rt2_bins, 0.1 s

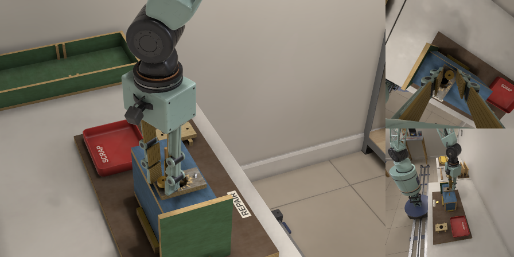R 538 -377 204, 0 0 -100, 42 -91 0, 39. Camera 834 547 1094, -29 -73 -62, -93 37 0

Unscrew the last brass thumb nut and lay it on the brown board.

0 128 128 128 128 128 128 241
